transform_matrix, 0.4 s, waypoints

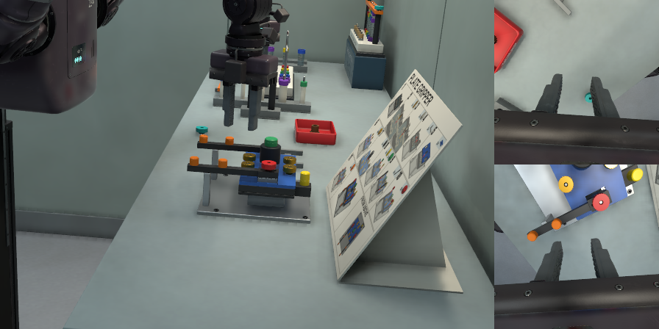R 481 -147 181, 1 0 -100, 96 -28 0, 36. L 441 304 182, 0 0 -100, -74 -67 0, 36. Base. Camera 652 -1411 525, -12 94 -32, 99 14 6
right matrix: 0.282 0.959 0.005 0.481 0.959 -0.282 0.004 -0.147 0.005 0.004 -1.000 0.181; gripper: 0.036
left matrix: 0.675 -0.738 0.001 0.441 -0.738 -0.675 0.000 0.304 0.001 0.000 -1.000 0.182; gripper: 0.036
base: 0.000 0.000 0.000

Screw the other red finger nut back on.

right matrix: 0.287 0.958 0.008 0.458 0.958 -0.287 -0.001 -0.241 0.002 0.007 -1.000 0.182
left matrix: 0.675 -0.738 -0.003 0.440 -0.738 -0.675 0.001 0.304 -0.003 0.002 -1.000 0.182
base: 0.001 0.000 0.000
